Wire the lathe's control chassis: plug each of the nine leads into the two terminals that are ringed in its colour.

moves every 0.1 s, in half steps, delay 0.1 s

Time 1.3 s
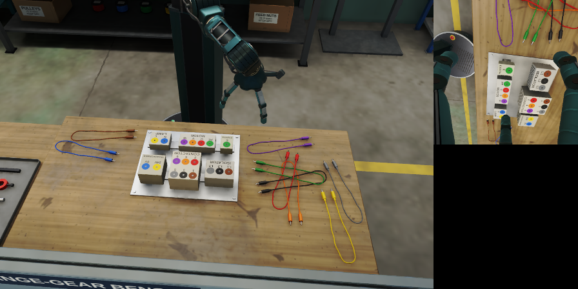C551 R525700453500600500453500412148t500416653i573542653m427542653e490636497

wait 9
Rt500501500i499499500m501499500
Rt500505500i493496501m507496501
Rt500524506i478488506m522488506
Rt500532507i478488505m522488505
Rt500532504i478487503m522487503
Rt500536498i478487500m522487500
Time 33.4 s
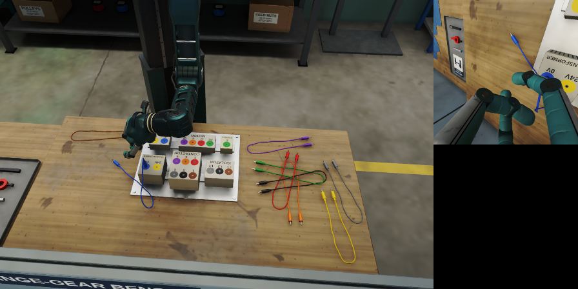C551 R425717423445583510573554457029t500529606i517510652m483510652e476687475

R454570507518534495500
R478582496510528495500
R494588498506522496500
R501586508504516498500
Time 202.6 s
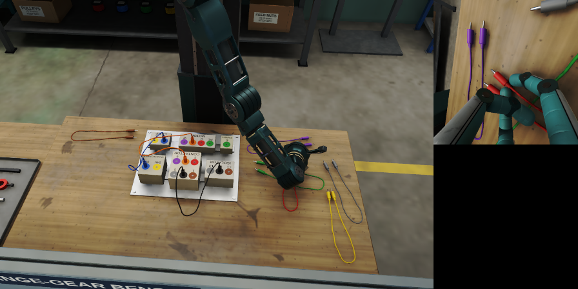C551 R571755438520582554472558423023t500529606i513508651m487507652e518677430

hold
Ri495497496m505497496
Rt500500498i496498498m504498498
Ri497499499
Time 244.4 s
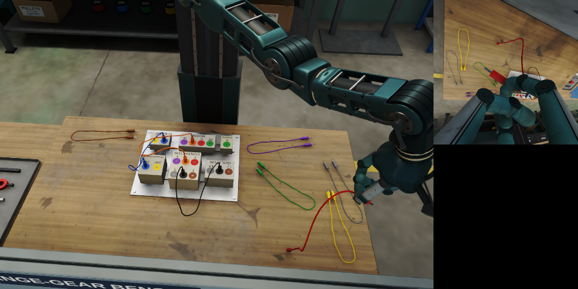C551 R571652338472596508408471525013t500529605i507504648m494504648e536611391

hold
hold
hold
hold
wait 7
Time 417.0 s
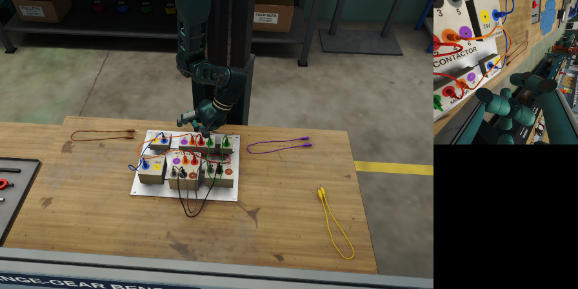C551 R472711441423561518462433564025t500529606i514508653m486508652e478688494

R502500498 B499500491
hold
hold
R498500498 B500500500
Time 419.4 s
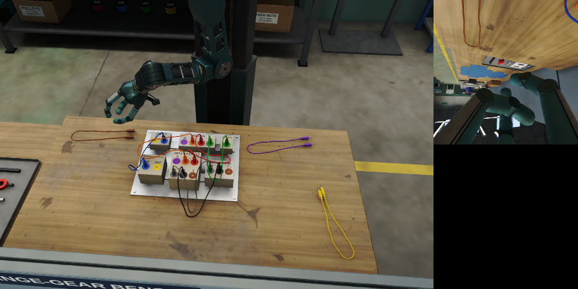C551 R412715456434571478500470405025t500529606i514508653m486508652e500688491

R504584532536484433500
R498584522527494430500
R487578513518500439500
R485570509513502451500
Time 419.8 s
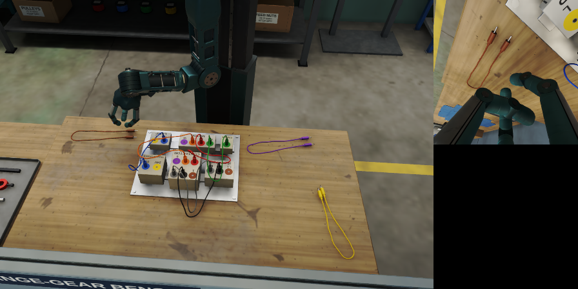C551 R415733465475597494505495400025t500529606i514508653m486508652e487690481

R496554506508504469500
R512540505505506484500
R514524503
hold
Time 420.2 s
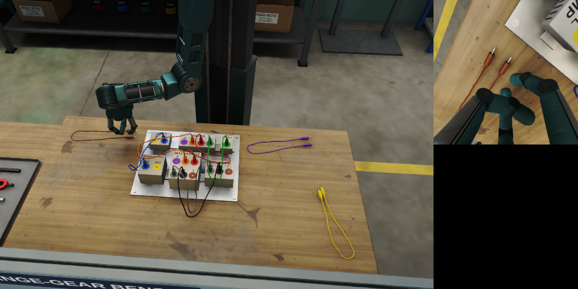C551 R414745466500600501502501400025t500529606i514508653m486508652e475689475

R502500500
hold
Rt500490511i503501492m497502493
R500504500t500464526i506503484m494504485
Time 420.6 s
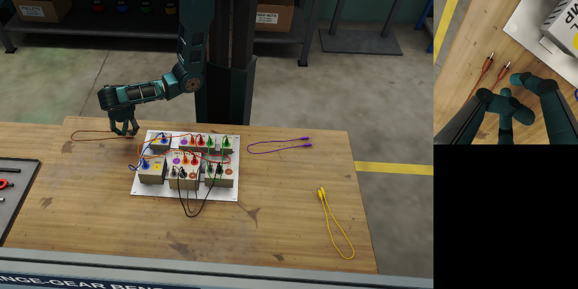C551 R415746466500600501501501400024t500529606i514508653m486508652e476689476

R500510500498500500500t500454528
R500514500t500465517m495503492
R500514500498502502500t500479507
R498516500
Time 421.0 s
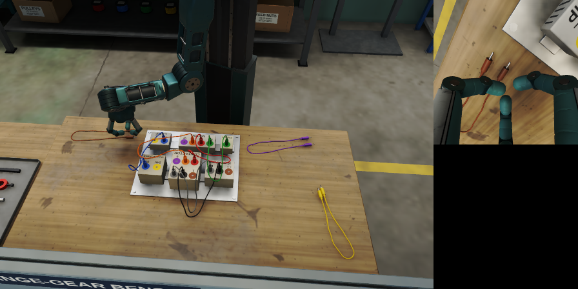C551 R415748466500600500501500400022t500486636i519511637m481511637e476689476

R498520500t500496501
R498522500t500499499
R500522500
R500522500
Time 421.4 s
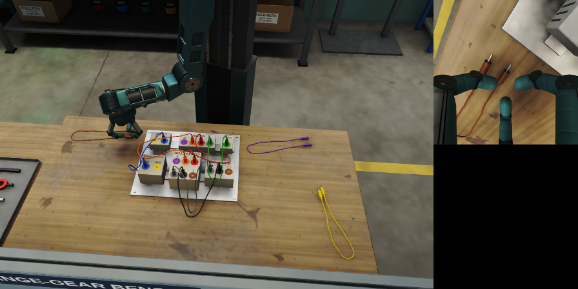C551 R415752466499600500501500400029t500477637i520511637m480511637e475689476

R500522500
R500522500
R500520500
R500516500
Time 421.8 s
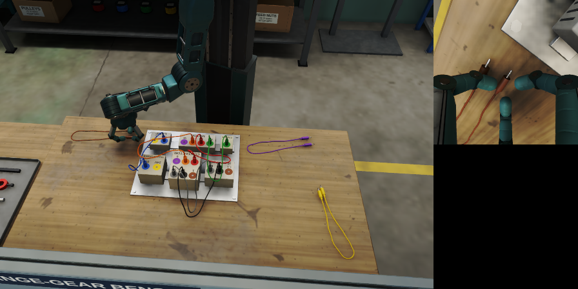C551 R415757466500600499501499400029t500477637i520512637m480512637e475689475

R500514500
R500514500t500498502
R500516500t500497503
hold
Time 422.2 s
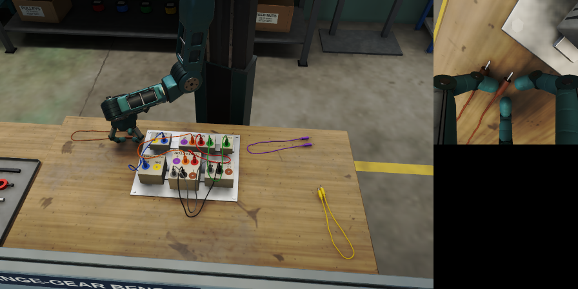C551 R415758467499600501500501400028t500479634i520512637m480512637e474689475

Rt500496504
Rt500495505
hold
Rt500494506
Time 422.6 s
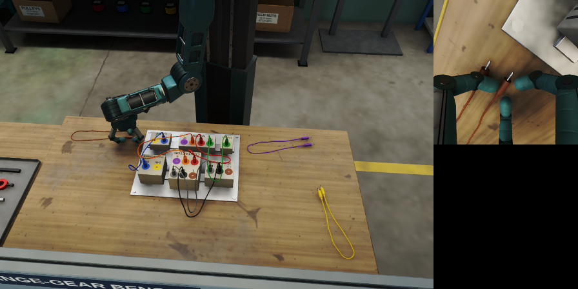C551 R415758467499600502500502400028t500479634i520512637m480512637e474689475

R502512500
R502510500t500494506
hold
Rt500494505
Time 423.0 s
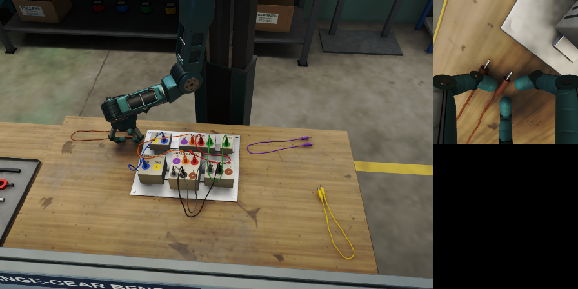C551 R415758466499600502500502400029t500478636i520512637m480512637e474689475

hold
hold
Rt500504502i495497500m504497500
Rt500505501
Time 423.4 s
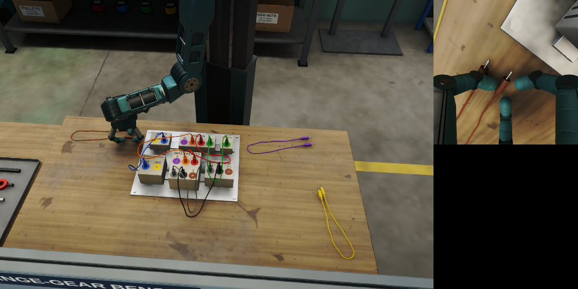C551 R415758466499600501500501400029t500478636i520511637m480511637e474689475

Rt500505500i495497500m504497500
Rt500503501i495497500m505497500
Rt500503501i495497500
Rt500498501i499500500m505497500
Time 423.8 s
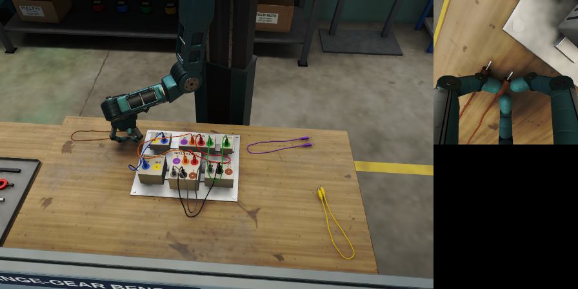C551 R415758467499600501500501400016t500484636i514508637m486508637e474689475

Rt500500499i497498497m502499498
Rt500502498i495497495m504498496
Rt500505498i493496494m505497495
Ri493496495
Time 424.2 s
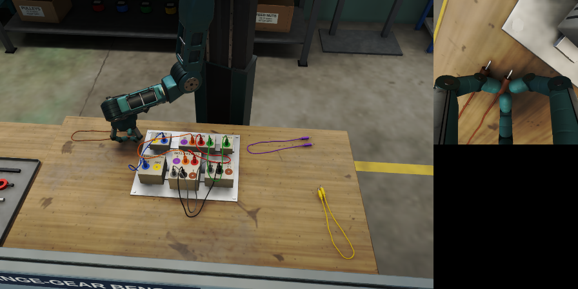C551 R415758467499600501500501400013t500483635i512507636m488507636e474689475

Ri494496496
Rt500506497i495496497
Ri496497497m504497497
hold
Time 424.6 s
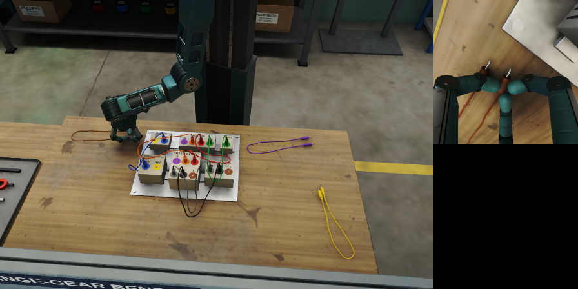C551 R415758467499600501500501400012t500483636i511506635m489507635e474689475

Rt500507496i496496498m504497498
R502502500i497496498m503496498
R502490498i497496498m503496498
R500472494494504500500i497496497m503496497
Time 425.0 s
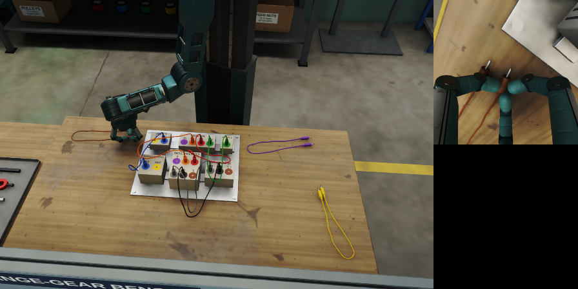C551 R415758466499600501500501400012t500483637i511506636m489507635e475689475

R497450488490510507500t500506496i500497499m501497499
R496448472483524515500i500497499m500497499
R495464450472542524500i500497499m500497499
R492480438466556526500t500507495i499496499m501496498
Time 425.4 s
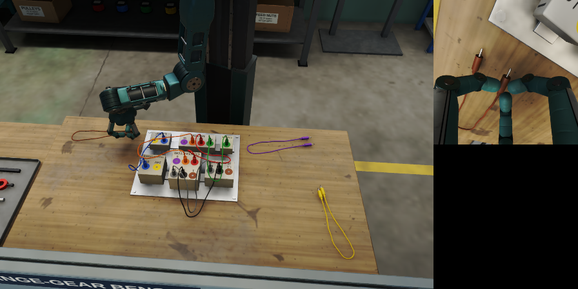C551 R414749462491599492488491401012t500483637i511506636m489507636e477689476

R490488439464564525500i500497499m500497499
R490490445465566518500t500508494i499496499m501496498
R490492449467568514500i497494496m504497496
R493494452469570510500t500502500i493496495m505497496
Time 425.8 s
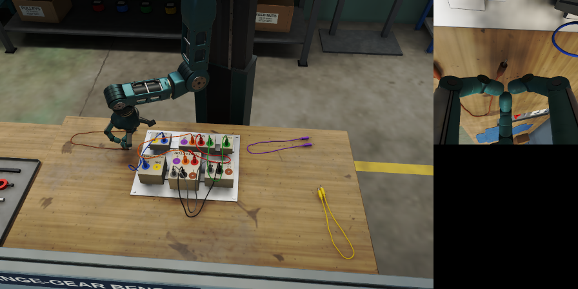C551 R412746449468592477450463422005t500489632i510506635m490506634e480690478

R495496454470572504500m504497498
R495498454472574500500t500499505i499500503m500500504
R495498454476572496500t500500504
R495500454477572492500t500502503i498499502m501499503
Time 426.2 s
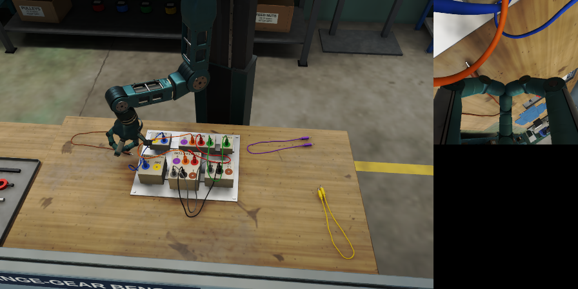C551 R410745439453586480421449466002t500489635i507504635m493504635e481690477

R495500458479566487500t500504501i496498501m503498501
R498502476487540491500t500505500m504498500
Rt500505500i495497499m505497500
R500500502t500506499i494496498m506497499
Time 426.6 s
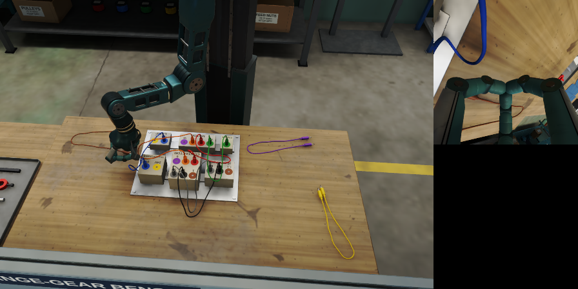C551 R410745432453587488412453503000t500492638i507504639m493504638e477689475

R500500500500500500500t500500498i500500497m500500498
Rt500494498i505503497m495503498
R500500500t500488499i510506497m490506497
Rt500484500i514508499m486508499
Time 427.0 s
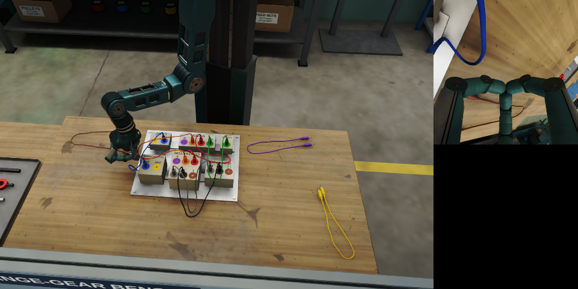C551 R410745432453587488412453503005t500489637i509505637m491505637e477689475

Rt500483501i516509500m484509500
Rt500487499i513507500m487507500
hold
hold
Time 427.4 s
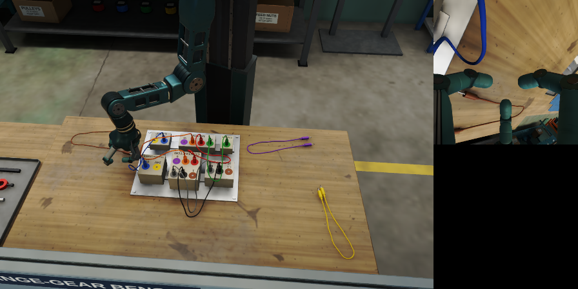C551 R410745432453587488412453503043t500469637i526515636m474515636e477689475

R500496498
R500476500498500504500
R502450500495500508500
R504438502491500515500
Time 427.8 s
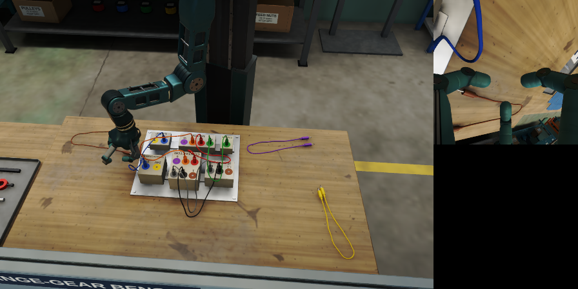C551 R410742432451586487413451503048t500468637i528516636m472516636e477689475

R502440502487500521500
R502462502491500515500
R500484500496500506500
hold
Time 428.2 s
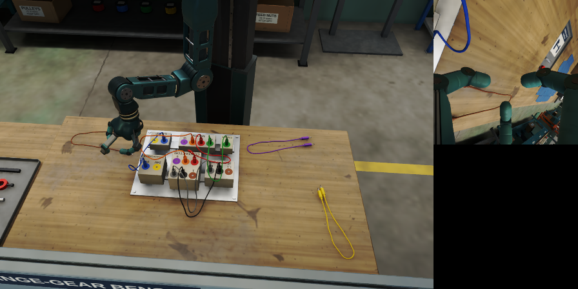C551 R410731432443580481418443507048t500468637i528516636m472516636e483690478

hold
hold
hold
Rt500513504i492495504m508495504
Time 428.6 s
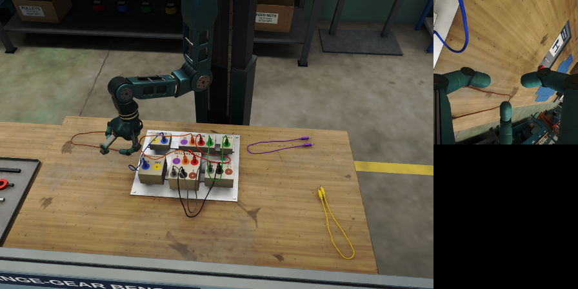C551 R410731432442580481418443507048t500468637i528516636m472516636e483690478

Rt500508511
Rt500515503i492495503m508495503
Rt500524490i492495503m508495503
Rt500526487i492495502m508495502
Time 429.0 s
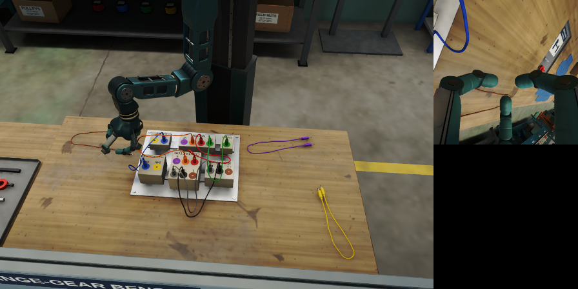C551 R410731432442580481418443507026t500482643i520512641m480512641e483690478

Rt500524485i491495502m509495502
Rt500521482i491495501m509495501
Rt500519482i495497503m505497503
Rt500516484i499500504m501499504
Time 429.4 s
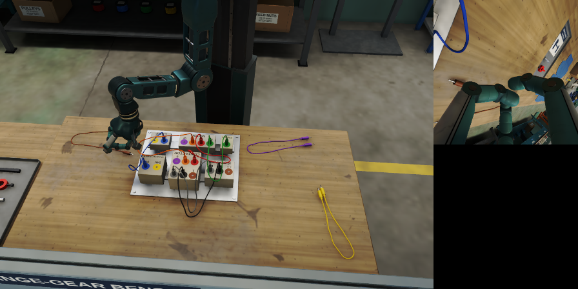C551 R410731432442580481418443507009t500514621i510506644m490506644e483690478

Rt500512488i503502505m498501505
Ri504503505m496502505
Ri505503505m495503505
R500500502i503502503
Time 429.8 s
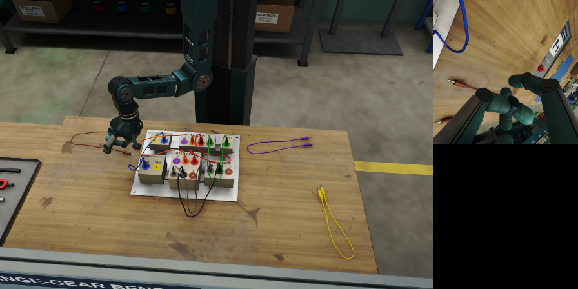C551 R410731432442580481418443507022t500529607i513508650m487507650e483690478

R505504510502494502500
R507508520506484506500t500500498
R510510527515466509500
R510508529523450510500
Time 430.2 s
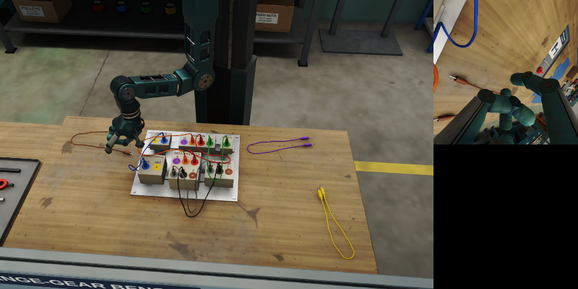C551 R411732435442579479420440499026t500529605i515509652m485509652e485690480

R510510529529442510500
R508512526531438508500t500500501
R503512520532436506500
R497512516532436504500t500500502
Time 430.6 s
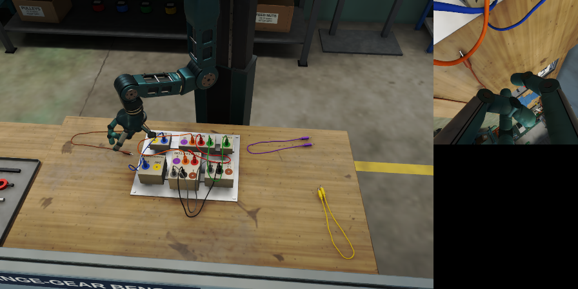C551 R413735440447580471434440454026t500529605i515509652m485509652e488690481

R495512512534434500500
R495516510534436496500
R497520508535438490500
R497524508537440485500
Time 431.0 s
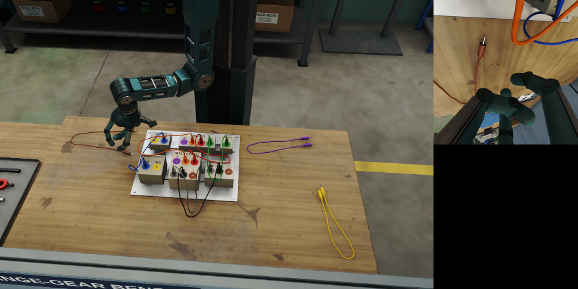C551 R412738443462588470464456417026t500530607i515509652m485509652e484690479

R501528508537444481500
R505532510535452478500
R511528511525470480500
R515522513515486485500
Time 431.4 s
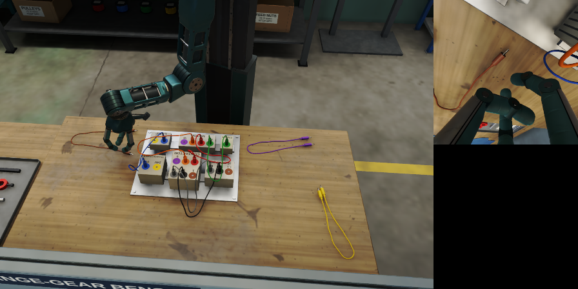C551 R413744445485597483495482402026t500529607i515509652m485509652e477689474

R513512509
hold
hold
hold
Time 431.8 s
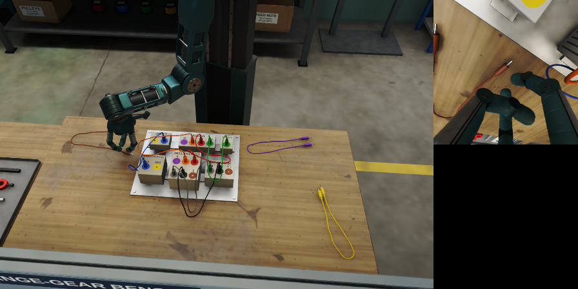C551 R415746447490599487498487401026t500530607i515509652m485509652e475689473

R498504498502502498500t500489511i503502492m497502492
R496510498504504498500t500463526i505503484m495503484
R496512498504506496500t500451526
R498516500504506496500t500465517
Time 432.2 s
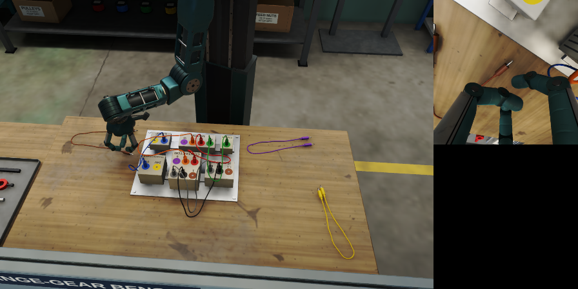C551 R415748447491599489496488401013t500506626i517510640m483510641e474689473

R500516500504504496500t500479507
R500518500506504496500t500492502
R500520500506506494500t500496500
R500522498506508494500
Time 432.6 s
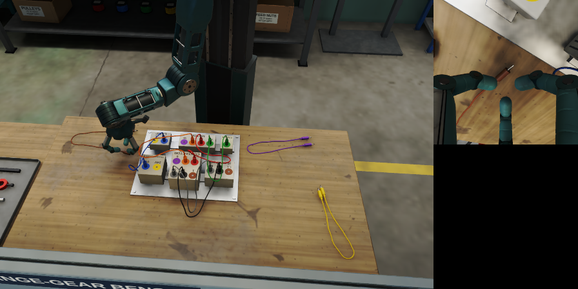C551 R415751447494600493492492401030t500477637i520512636m480512636e472688471

R498524498508508493500
R500524498508508493500
R500520500508508493500
R500518500506506496500
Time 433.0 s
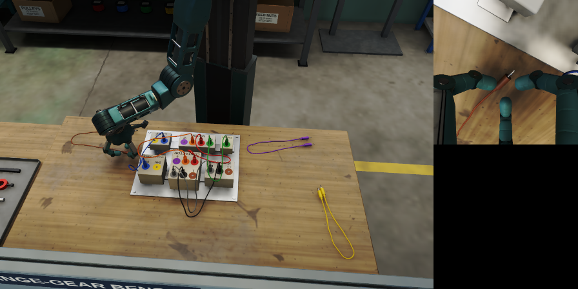C551 R415756447499600498486498401030t500476637i520512636m480512636e467687467

R500516500504504498500
R500514500
R500508500
R500506500
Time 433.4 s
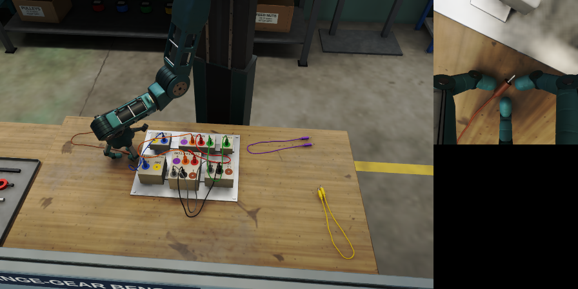C551 R414760447500600500483500401030t500476636i520512636m480512636e464686465

hold
hold
Rt500503501i498499501m502499501
Rt500505501i496498501m504498501
Rt500505500
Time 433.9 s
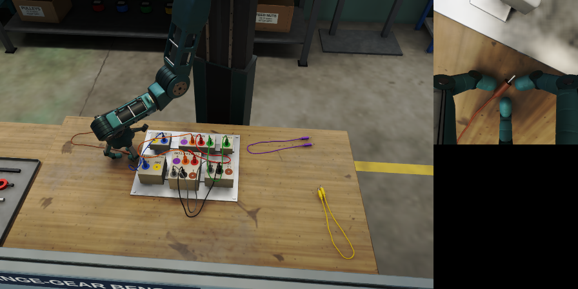C551 R414760447500600500483500401029t500477636i520512636m480511636e464686465

Rt500504500i496498500m504498500
Rt500503500i496498500m504498500
Rt500503500i496498500m504498500
Rt500498500i501500500m504498500
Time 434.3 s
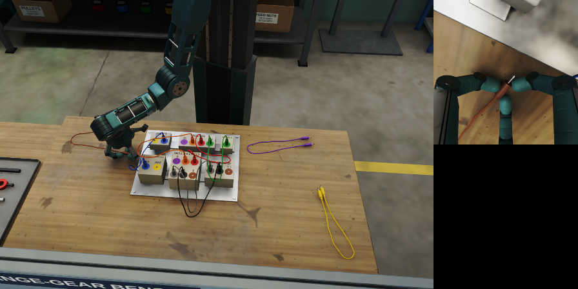C551 R414760447500600500483500401019t500483636i516509636m485509636e464686465

Rt500499500i499500500m501500500
Rt500502499i497498498m502499498
Rt500505498i494496497m504498497
Rt500506497i493495496m506497496
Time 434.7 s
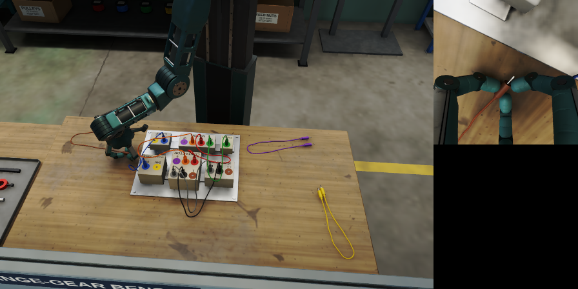C551 R414760447500600500483500401016t500482636i515509636m487507636e464686465

Rm505497497
Ri494496497
Rm503498498
hold
R500500500
R496492498498498502500
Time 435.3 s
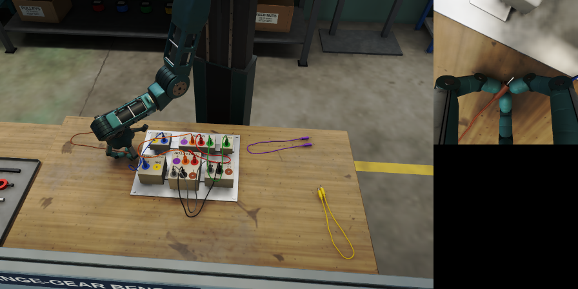C551 R414760447500600500483500401013t500483635i513507635m489506634e464686465

R492482495496496504500i495496496m503498498
R485466491493494511500t500506497i495496496m503498498
R481456491489494517500i495495496m503497498
R496458500483500521500i495495497m503497499
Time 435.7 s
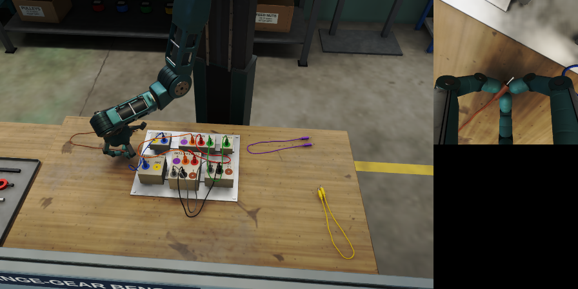C551 R412755445495600496486496401012t500483636i513507635m489506634e466686466

R511462509480510523500i495495496m503497498
R504464504472520528500i495495496m502497498
R486464495466528532500i495495496m502497498
R473468490464538529500i496495496m502497498
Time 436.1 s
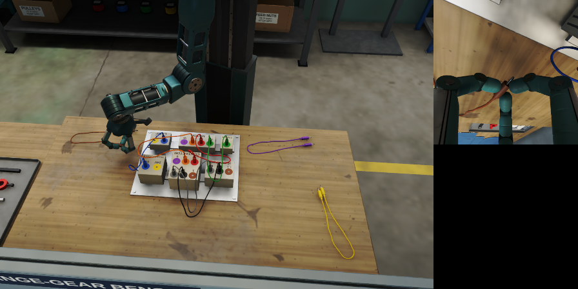C551 R411746445475595481480476405012t500483636i513507635m489506635e476689474

R471470488463544523500t500506496i496495496m502497498
R473474488463548517500i496494496m502497498
R477478486465550510500i496494496m502497498
R479480483466552504500i496494496m502497498
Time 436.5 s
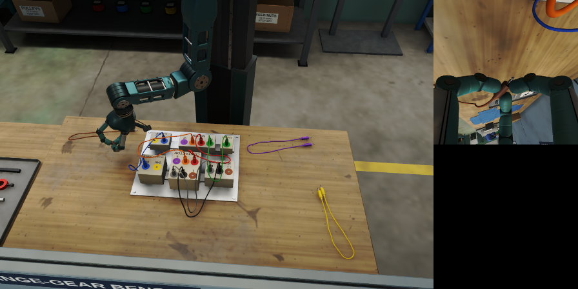C551 R405740443453583469458448426012t500483636i513507635m489506635e482690478

R480484477468552500500i496494496m502497498
R484492473470554494500i496494496m502497498
R490498469473556488500i496494496m501497498
R494504468479556481500i496494496m501497498
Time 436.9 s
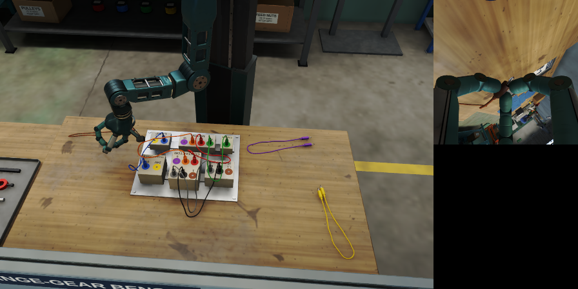C551 R401737438443577472434436460012t500483636i513507635m489506635e481690478

R498508468480554477500i496494497m501497499
R502512470484554473500i496494497m501497499
R504514472488554469500i496494497m501497499
R504516472492552466500i496494496m501497498
